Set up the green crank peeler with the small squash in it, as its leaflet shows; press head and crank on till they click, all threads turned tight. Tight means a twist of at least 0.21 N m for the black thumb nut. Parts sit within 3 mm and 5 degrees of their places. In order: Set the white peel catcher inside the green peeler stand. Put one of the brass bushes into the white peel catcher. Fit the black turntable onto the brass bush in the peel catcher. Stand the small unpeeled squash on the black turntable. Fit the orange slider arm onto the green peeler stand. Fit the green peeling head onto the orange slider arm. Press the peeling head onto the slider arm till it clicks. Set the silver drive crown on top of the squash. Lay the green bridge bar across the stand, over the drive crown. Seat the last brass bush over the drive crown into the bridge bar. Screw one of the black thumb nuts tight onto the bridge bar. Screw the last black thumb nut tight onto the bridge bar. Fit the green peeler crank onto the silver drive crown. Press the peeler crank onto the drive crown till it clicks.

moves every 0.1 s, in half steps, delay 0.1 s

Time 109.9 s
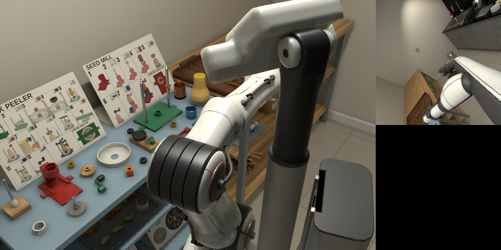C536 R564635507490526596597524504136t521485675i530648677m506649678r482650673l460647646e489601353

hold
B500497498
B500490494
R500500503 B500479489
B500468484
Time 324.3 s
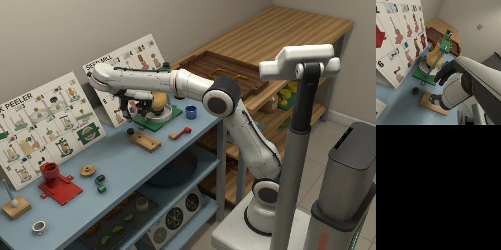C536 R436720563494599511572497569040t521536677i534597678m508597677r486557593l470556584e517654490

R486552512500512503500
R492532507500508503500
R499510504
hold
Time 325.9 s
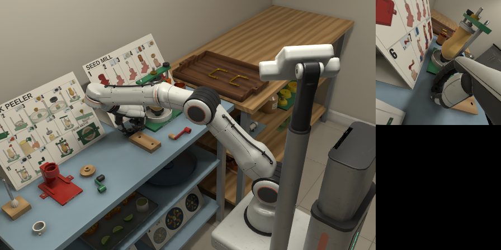C536 R427743573494599512578498562031t521541677i534593678m508593677r486557593l470556584e502668499

Rt500504500i500496500
Rt500504500i500496500m500496500
Rt500499500i499500500m500496501
Rt500499500
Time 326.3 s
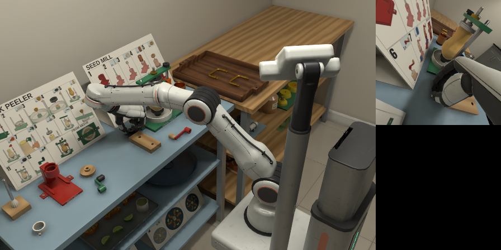C536 R427743573494599512578498562023t521545677i534590678m508589677r486557593l470556584e502668499

Rt500501500i500499500m500501500
Rt501509498i500496499m500499499r500500499
Rt501514497i500493499m500497498r500500496l501500496
R503500500t501517495i499492497m500494497
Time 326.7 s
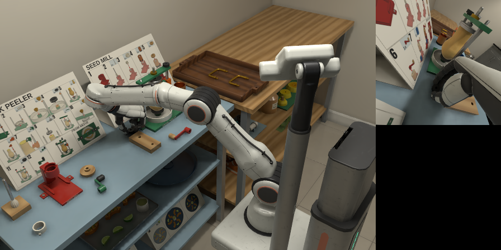C536 R427743573494599512578498562022t521546677i534589678m508588678r486557593l470556584e502668499

R503498500t501515496i499492498r500500496l501501496
R503486500i498491498m500493498r500500496l501501496
R505474496t502514496i498491498r500500496
R517466488t501510497i499493498m500496499r500501496l500501497
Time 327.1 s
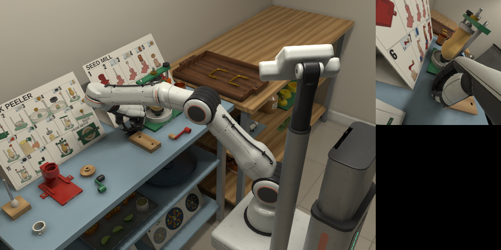C536 R427742573494599512578498562020t521547677i534589678m509587677r486557587l470557578e503667499

R531468476498500499500r500501496l500501497
R553472460r499501496l500501497
R572478444t502512497m500496498r499501496l500501497
R581480436500500500500t502514496i498493498m500495498
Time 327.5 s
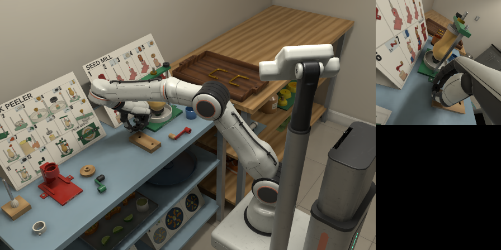C536 R438735564493599511578498562020t521546677i534588678m509587677r486558582l470558574e514657493

R584480435500498500500t502515496i498492498m500494498r500502498l500501498
R583472440498490499500l500501499
R579462445500482497500r500502499
R570454457500474497500r499502499
